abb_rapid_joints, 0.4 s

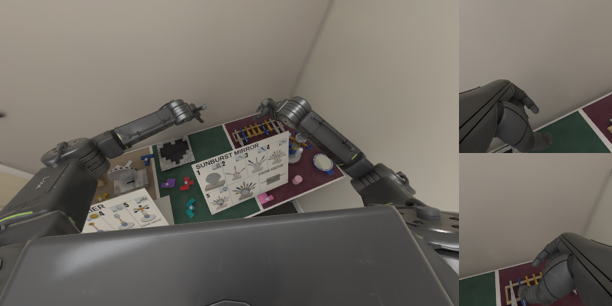R joints 28 43 -37 115 26 -64 84, 551 -159 311, 22 52 -82, 92 -40 0, 20, tips 13 16 105, 12 62 106, 5 37 62, -8 34 55, -18 33 50. L joints 58 31 -79 84 29 -53 92, 623 86 231, 11 -36 -93, -95 -30 0, 20, tips 13 -17 105, 13 -62 105, 5 -37 62, -9 -34 55, -18 -33 50. Torso joints 909. Base. Head -5 61. Camera 119 -8 781, 48 -4 -88, -9 -100 0
T_ROB_R: MoveAbsJ [27.6,43.1,-37.5,114.6,25.9,-63.9,83.6], vmax, fine, tool0;
T_ROB_R: g_MoveTo 20.4;
T_ROB_R: Set_thumb [13.2,16.2,104.9];
T_ROB_R: Set_index [12.4,61.8,105.8];
T_ROB_R: Set_middle [5.1,36.5,62.2];
T_ROB_R: Set_ring [-8.4,33.7,55.4];
T_ROB_R: Set_little [-17.5,32.7,49.7];
T_ROB_L: MoveAbsJ [58.0,31.0,-78.6,83.9,28.6,-53.4,91.5], vmax, fine, tool0;
T_ROB_L: g_MoveTo 20.0;
T_ROB_L: Set_thumb [12.9,-16.7,104.6];
T_ROB_L: Set_index [13.1,-61.9,105.0];
T_ROB_L: Set_middle [5.0,-36.7,62.2];
T_ROB_L: Set_ring [-8.6,-33.7,55.4];
T_ROB_L: Set_little [-18.1,-32.6,49.9];
Set_torso [908.9];
Set_base [0.0,0.0,0.0];
Set_head [-4.9,60.9];

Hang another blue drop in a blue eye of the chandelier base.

T_ROB_R: MoveAbsJ [27.5,43.1,-37.5,115.1,25.6,-64.2,83.8], vmax, fine, tool0;
T_ROB_R: g_MoveTo 20.0;
T_ROB_R: Set_thumb [13.1,16.3,104.9];
T_ROB_R: Set_index [12.3,61.5,105.8];
T_ROB_R: Set_middle [5.6,36.3,62.4];
T_ROB_R: Set_ring [-8.4,33.6,55.9];
T_ROB_R: Set_little [-18.1,32.7,49.4];
T_ROB_L: MoveAbsJ [57.9,31.4,-78.5,84.6,28.5,-53.5,91.7], vmax, fine, tool0;
T_ROB_L: g_MoveTo 19.9;
T_ROB_L: Set_thumb [12.8,-16.8,104.6];
T_ROB_L: Set_index [13.0,-61.9,105.0];
T_ROB_L: Set_middle [4.7,-36.8,61.5];
T_ROB_L: Set_ring [-8.7,-33.6,55.5];
T_ROB_L: Set_little [-17.9,-32.7,49.7];
Set_base [-4.7,32.7,8.7];
